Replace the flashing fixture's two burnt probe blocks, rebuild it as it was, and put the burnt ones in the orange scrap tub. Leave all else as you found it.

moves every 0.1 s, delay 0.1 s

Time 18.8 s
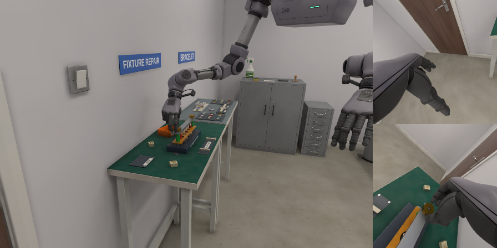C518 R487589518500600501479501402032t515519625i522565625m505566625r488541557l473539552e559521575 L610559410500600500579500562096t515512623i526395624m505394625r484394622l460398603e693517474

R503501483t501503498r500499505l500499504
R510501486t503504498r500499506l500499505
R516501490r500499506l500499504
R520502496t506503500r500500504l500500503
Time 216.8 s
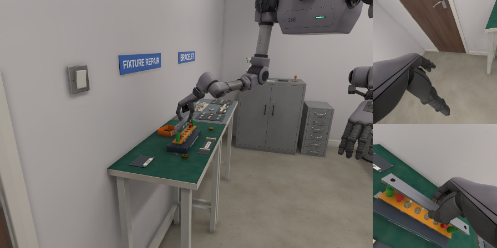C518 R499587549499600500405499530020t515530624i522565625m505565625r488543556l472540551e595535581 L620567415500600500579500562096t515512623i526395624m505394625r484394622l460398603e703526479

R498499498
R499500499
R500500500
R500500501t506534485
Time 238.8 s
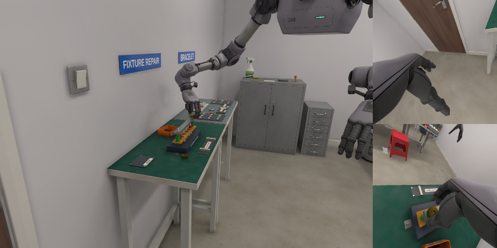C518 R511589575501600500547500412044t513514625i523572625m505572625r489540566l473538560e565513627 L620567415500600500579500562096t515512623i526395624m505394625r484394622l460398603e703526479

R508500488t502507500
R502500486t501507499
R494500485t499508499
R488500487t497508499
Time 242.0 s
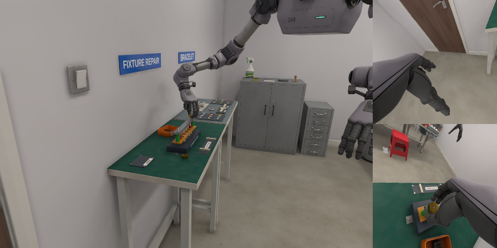C518 R508588577500600500547500412037t515521625i523572625m505572625r489540566l473538560e563512626 L620567415500600500579500562096t515512623i526395624m505394625r484394622l460398603e703526479

R500501500500505500500t500506500i500495500m500495500
R500500500500506500500t500505500i499495500m500495500
R500500500500514500500t500505500i499495500m500495500
R500500500500525500500t500504499i500499499m500498499
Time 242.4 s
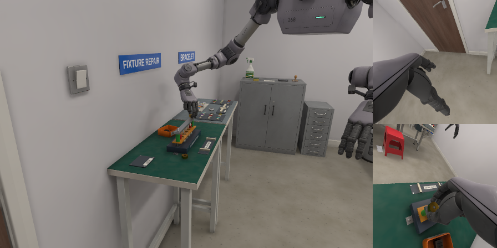C518 R508589577501600500540500409025t515527625i522567626m505567626r489540566l473538560e564511628 L620567415500600500579500562096t515512623i526395624m505394625r484394622l460398603e703526479

R500500501501538500500t501510497i500497499m500497498r500500498l500500498
R500501501501547501500t502515495i500494498m500494497r500500497
R501501500500548501500t502515496i499492498m500492497l500500497
R501500499499546501500t502513496r500500497
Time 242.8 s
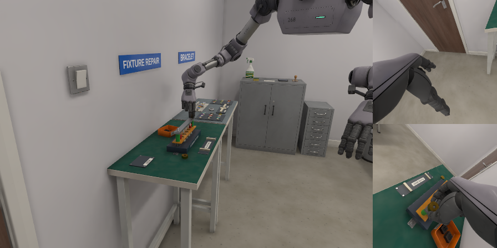C518 R508589577501600501489502401022t514529624i522567625m505567625r489540564l473538558e571506638 L620567415500600500579500562096t515512623i526395624m505394625r484394622l460398603e703526479

R500499499500545501500r500500497l500500498
R500499499500545501500t503513496l500500498
R500500499500545501500r500500497l500500498
R500500499501548501500
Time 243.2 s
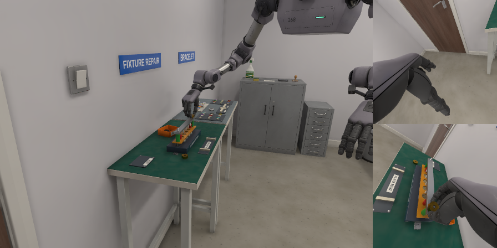C518 R508589577502600500428501431022t514529624i522567625m505566625r489540561l473538555e588512637 L620567415500600500579500562096t515512623i526395624m505394625r484394622l460398603e703526479

R500500499501553501500r500501497l500501498
R500499499501555501500
R499499499501555501500
R499499500502554500500i499491498r500501498l500501498
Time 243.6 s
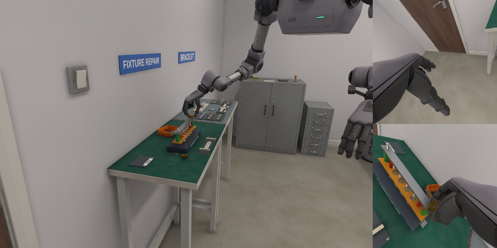C518 R508589577501600499401501489022t515529624i522567625m505566625r488541558l473538553e600524621 L620567415500600500579500562096t515512623i526395624m505394625r484394622l460398603e703526479

R499499500502554500500
R499499500502554500500
R500499500501554500500
R500499500501554500500
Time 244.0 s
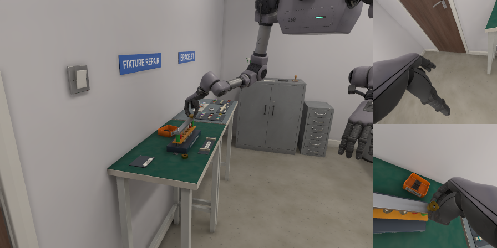C518 R508589577500600499430501572022t515529624i522566625m505565625r488542556l472539551e597533599 L620567415500600500579500562096t515512623i526395624m505394625r484394622l460398603e703526479

R499499500501551499500
R499499500501542499500
R500498500501529499500
R500498500501514499500
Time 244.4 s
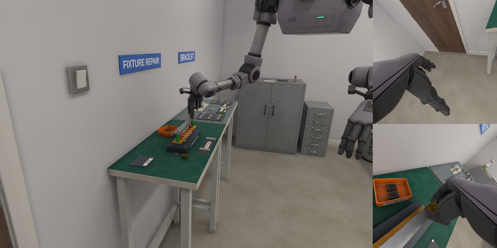C518 R508589577499600499496501600022t515529624i522566625m505565625r488542556l472539551e583533586 L620567415500600500579500562096t515512623i526395624m505394625r484394622l460398603e703526479

Rt502511497i500494498m500496498r500501500l500501499
Rt501509498i500495498m500497499
R500499500
Rt501506499i500496499m500498499
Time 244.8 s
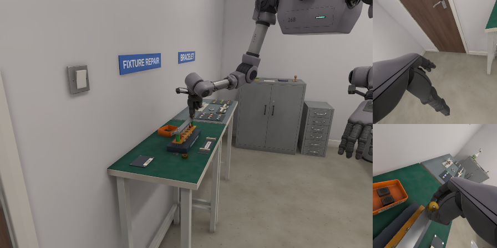C518 R508589577500600500508500600022t515528624i522566625m505565625r488543556l472540550e580532584 L620567415500600500579500562096t515512623i526395624m505394625r484394622l460398603e703526479

R500499500500498500500t500502500i500499500m500499500
R500499500500494500500t500499500i500500501m500500499
R500499500500484500500i500501500m500501500
R500500500500473500500
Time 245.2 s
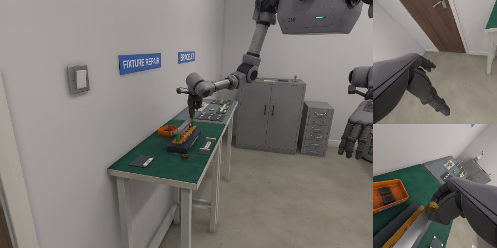C518 R508589577500600500501500600025t515527624i522567626m505566625r488543556l472540550e581533584 L620567415500600500579500562096t515512623i526395624m505394625r484394622l460398603e703526479

R501501500500461500500t500499500i500501500m500501500
R501501500499453500500t500498500i500503500m500502500
R502501500499450500500
R501500500500448500500
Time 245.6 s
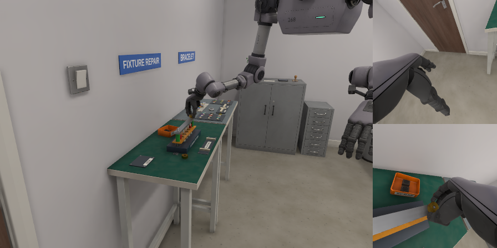C518 R508589577501600500452500588028t515526624i522569626m505568625r488543556l472540550e592533592 L620567415500600500579500562096t515512623i526395624m505394625r484394622l460398603e703526479

R501500500500448500500t500499500m500501500r500498504l500499504
R501500500499450500500r500497506
R501500501498448500500m500501500r500498507l500499504
R500500501498449500500r500499506l500499505
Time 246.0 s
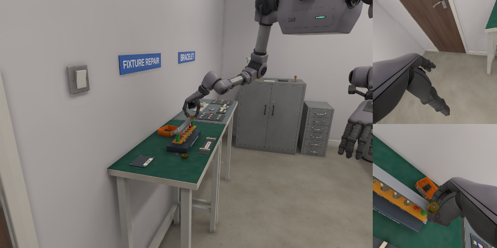C518 R508589577501600501404501528030t515524624i523570625m505569625r488541559l472539553e601529611 L620567415500600500579500562096t515512623i526395624m505394625r484394622l460398603e703526479

R500499501499448500500r500500504
R500499500499449500500r500500503l500499504
R500500500498451500500
R500500501498452499500
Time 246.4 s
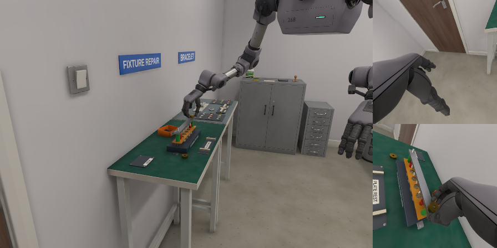C518 R508589577500600501416501446031t515524624i523570625m505570625r489540566l473538559e595518631 L620567415500600500579500562096t515512623i526395624m505394625r484394622l460398603e703526479

R500500502499454499500
R499499501499455499500
R500499500499454499500
R500498500499451499500
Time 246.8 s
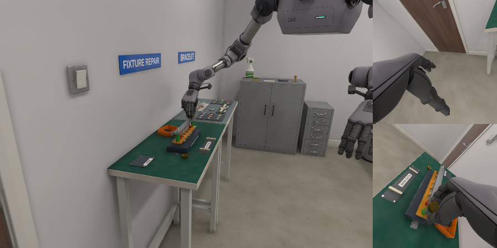C518 R508589577500600501470501405031t515524624i523570625m505570625r489540566l473538559e578507640 L620567415500600500579500562096t515512623i526395624m505394625r484394622l460398603e703526479

R500498499499456499500
R499498499499465498500
R500499499499478498500
R500500500
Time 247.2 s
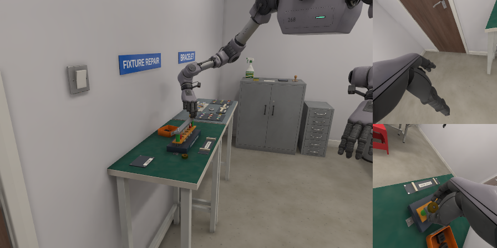C518 R508589577500600500527500404031t515524624i523570625m505570625r489540566l473538559e566509632 L620567415500600500579500562096t515512623i526395624m505394625r484394622l460398603e703526479

hold
hold
R500500499500502500500t500501500i500499500
R500500499500504500500t500504500i500496500m500496500
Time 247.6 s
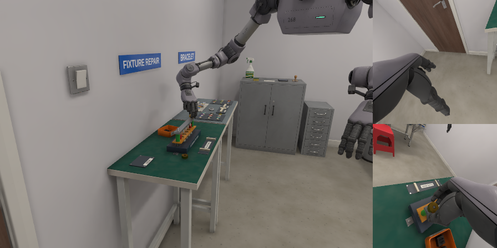C518 R508589577500600500530500405031t515524624i523570625m505570625r489540566l473538559e565510630 L620567415500600500579500562096t515512623i526395624m505394625r484394622l460398603e703526479

R500500500500505500500t500505500i500495500m500495500
R500500500500506500500t501500500i500495500
R500500500500514500500t500499500i500495500m500495500
R501500500501524500500t500506498i500498499m500499499r500500499
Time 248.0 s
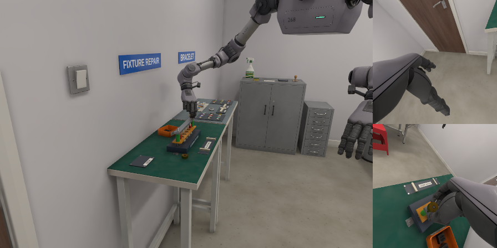C518 R508589577500600500521500402025t515525625i522566626m505566625r489540566l473538559e566509632 L620567415500600500579500562096t515512623i526395624m505394625r484394622l460398603e703526479

R500500501501535500500t501512497i500497498m500497498r500500497l500500498
R500500501500543500500t501517496i500495498m500494497
R500500500500546501500i499493498m500492497r500500497l500500497
R500500499500546501500t501512497r500500497
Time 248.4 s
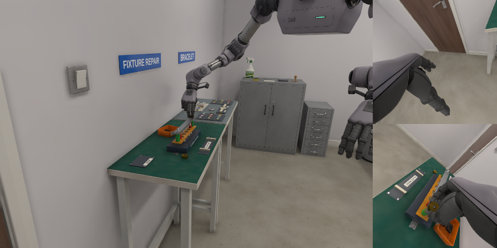C518 R508589577501600501466501406022t515529624i522566625m505566625r489540563l473538558e574506639 L620567415500600500579500562096t515512623i526395624m505394625r484394622l460398603e703526479

R499500499500545501500i499492498l500500498
R499500499500547501500r500500497l500500498
R499500500501546501500t502513496l500500498
R499500500501548501500r500501497l500501498
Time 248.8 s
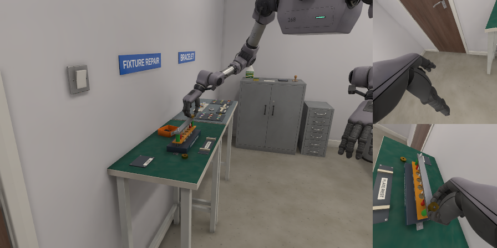C518 R508589577501600499414501448021t514529624i522565625m505566625r489540560l473538555e591515635 L620567415500600500579500562096t515512623i526395624m505394625r484394622l460398603e703526479

R499500500501549501500
R500500500501546500500r500501498l500501498
R500499500501540500500
R500499501501532500500t504513497m500491497r500501498l500501498
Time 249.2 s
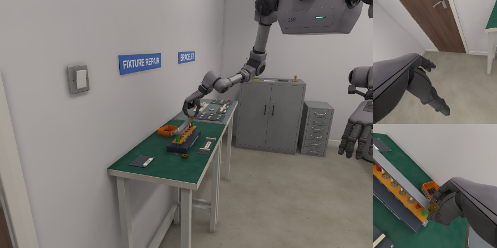C518 R508589576501600499400501508022t513529624i522564625m505567625r488541557l473539553e601526618 L620567415500600500579500562096t515512623i526395624m505394625r484394622l460398603e703526479

R500500502501519500500
hold
Rt506514496i499494498r500501500l500501499
R501500501
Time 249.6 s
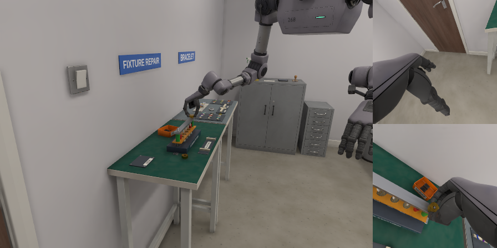C518 R508589576500600500407500537022t513528624i522565625m505565625r488542556l472540551e601530609 L620567415500600500579500562096t515512623i526395624m505394625r484394622l460398603e703526479

hold
hold
R500500499500512500500
R500500499500525500500
R499500499500532500500i499492498m500495498
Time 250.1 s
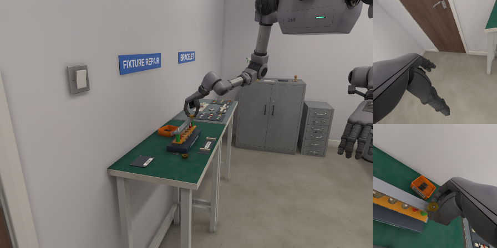C518 R508589577500600500412500548021t514529624i522565625m505564625r488543556l472541550e601530607 L620567415500600500579500562096t515512623i526395624m505394625r484394622l460398603e703526479

R499500499501536499500
R499500499501538499500t508514497
R499500499500539500500
R501500500501538500500m500492497
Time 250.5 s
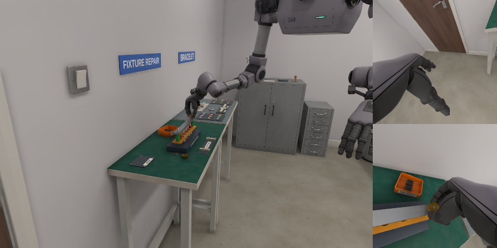C518 R507589576500600500449500586021t515529624i522564625m505566625r488543556l472541550e594533594 L619567415500600500579500562096t515512623i526395624m505394625r484394622l460398603e703526479

R502500501501537499500
R502500501501534499500
R504501501501529499500t499510497m500489496
R503501500500516499500
